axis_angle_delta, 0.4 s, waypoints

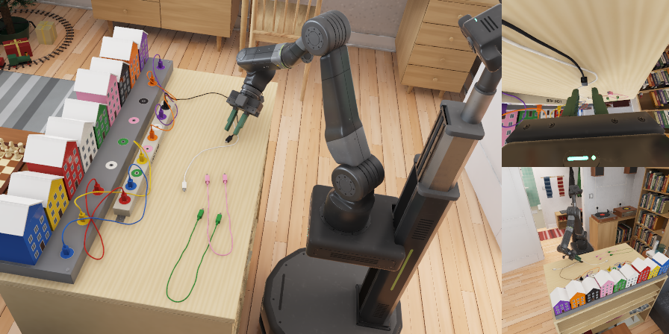R 470 -171 904, 30 71 -64, -92 39 0, 24. Base. Camera 299 1066 1962, 6 -71 -70, -99 -15 7

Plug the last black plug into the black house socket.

position: 0.4 0.9 -2.1
base: 0.0 0.0 0.0
